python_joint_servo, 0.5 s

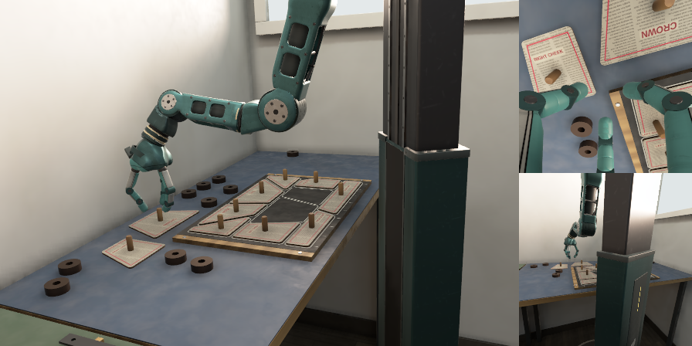R joints 25 11 89 25 -69 140, 476 -134 915, -1 0 -100, -97 -23 1, 47, tips 0 -32 152, 28 16 153, -28 16 152. Torso joints 831. Base. Camera 287 990 1287, -6 -96 -27, -100 8 -6
arm.servo_j([0.428, 0.189, 1.550, 0.436, -1.197, 2.436])
arm.gripper.move(0.047)
arm.move_thumb(0.000, -0.032, 0.152)
arm.move_index(0.028, 0.016, 0.153)
arm.move_middle(-0.028, 0.016, 0.152)
torso.move(0.831)
base.move(0.000, 0.000, 0.000)

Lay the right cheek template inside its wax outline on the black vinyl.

arm.servo_j([0.235, 0.320, 1.256, 0.346, -0.951, 2.588])
